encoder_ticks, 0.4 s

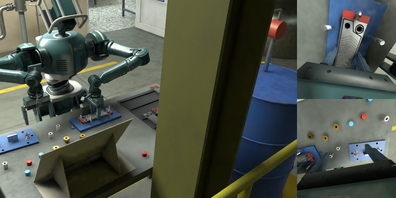R joints 126 72 -122 125 -79 86 -130, 359 -302 169, 1 0 -100, 0 -100 0, 110. L joints 94 20 -112 124 -98 71 14, 298 41 36, 0 0 -100, -100 0 0, 58. Torso joints 411. Base. Camera 1640 -743 1041, -65 57 -50, 63 77 6
3487,2862,664,3465,1146,3030,564,110,3120,2279,772,3453,931,2852,2207,58,411,0,0,2048

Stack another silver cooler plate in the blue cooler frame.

3487,2862,665,3464,1146,3030,564,110,3120,2279,772,3454,931,2852,2208,73,411,0,0,2048
